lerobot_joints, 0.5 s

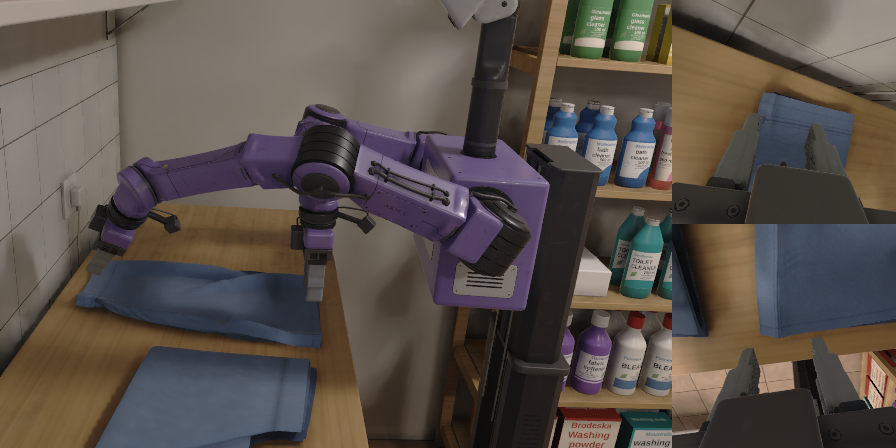R joints 103 -2 88 94 -45 -104 122, 345 132 979, 0 0 -100, 12 -99 0, 50. L joints 117 9 35 57 -19 -39 43, 745 91 991, 51 -31 -80, 10 -90 42, 45. Torso joints 726. Base. Camera 345 1214 1492, -3 -94 -34, -100 0 8
{"right_j1.pos": 102.8, "right_j2.pos": -2.5, "right_j3.pos": 87.7, "right_j4.pos": 94.3, "right_j5.pos": -44.9, "right_j6.pos": -104.2, "right_j7.pos": 122.2, "right_grip.pos": 54, "left_j1.pos": 116.8, "left_j2.pos": 8.8, "left_j3.pos": 34.8, "left_j4.pos": 57.2, "left_j5.pos": -19.4, "left_j6.pos": -39.2, "left_j7.pos": 42.6, "left_grip.pos": 47, "t1.pos": 725.6, "forward.pos": 0.0, "left.pos": 0.0, "turn_left.pos": 0.0}

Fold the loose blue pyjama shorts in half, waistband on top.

{"right_j1.pos": 103.1, "right_j2.pos": 1.0, "right_j3.pos": 87.2, "right_j4.pos": 97.1, "right_j5.pos": -44.9, "right_j6.pos": -103.8, "right_j7.pos": 124.0, "right_grip.pos": 54, "left_j1.pos": 113.6, "left_j2.pos": 4.4, "left_j3.pos": 37.2, "left_j4.pos": 50.8, "left_j5.pos": -17.6, "left_j6.pos": -42.4, "left_j7.pos": 41.7, "left_grip.pos": 47, "t1.pos": 725.4, "forward.pos": 0.0, "left.pos": 0.0, "turn_left.pos": 0.8}
